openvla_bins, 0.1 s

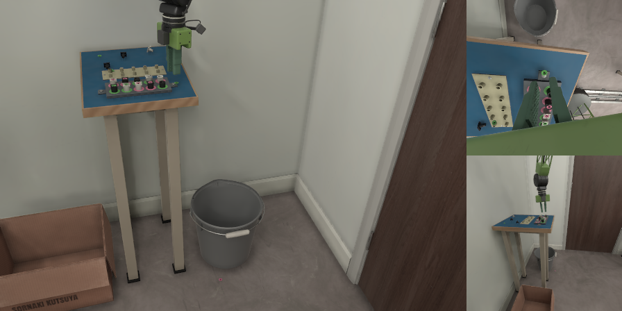R -174 -241 1295, -7 87 49, 62 42 -66, 20. Camera 1401, 4 -81 -58

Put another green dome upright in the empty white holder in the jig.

130 130 129 132 139 133 49
